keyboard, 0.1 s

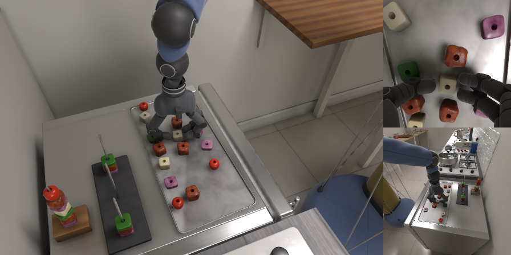R -49 685 585, 0 100 0, 97 0 25, 35, tips 0 -30 158, 15 28 161, -15 28 160. Camera 1548, -1 74 67, 100 1 0

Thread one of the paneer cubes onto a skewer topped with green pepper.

> x7 thumb 0 7 0 index 0 -6 0 middle 0 -5 0
